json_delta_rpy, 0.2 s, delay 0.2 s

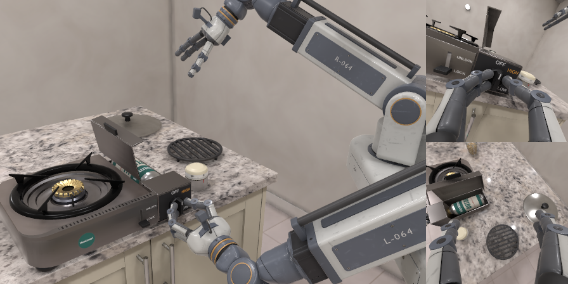R 597 -357 1229, 65 13 -74, 34 -93 13, 126, tips 0 -75 146, 12 74 147, -12 74 147. L 562 -27 969, 63 -77 8, -75 -58 32, 16, tips 0 18 145, 12 -14 145, -12 -17 146. Camera 440 711 1457, 7 -91 -40, -100 -8 2

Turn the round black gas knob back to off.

{"left": {"position": {"x": -5.5, "y": 14.1, "z": -1.9}, "rotation": {"roll": 2.4, "pitch": -0.7, "yaw": -0.3}, "grip": 0.20, "middle": {"middle_x": 0.0, "middle_y": 2.1, "middle_z": -0.4}}}
